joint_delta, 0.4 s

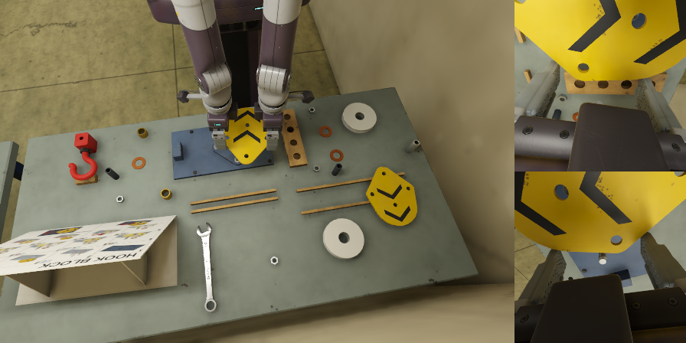R joints -19 38 32 100 -6 11 -55, 378 -82 121, -2 -2 -100, 98 -18 -1, 94. L joints -22 39 35 91 -4 15 -74, 402 55 120, 0 2 -100, -99 17 0, 94. Torso joints 888. Base. Camera 818 -53 816, -39 6 -92, 17 99 0

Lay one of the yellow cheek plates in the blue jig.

R483480505528552477597500 L498514479474543529324500 B500500500
